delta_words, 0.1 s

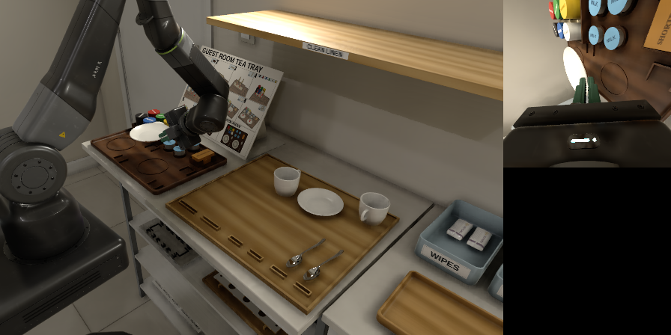R -238 494 966, -67 55 49, 45 83 -33, 4. Base. Camera 1459, 2 52 85, 100 -4 0

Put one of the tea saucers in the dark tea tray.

R left 43 up 1 away 29 cw 1 close 4 B500500500
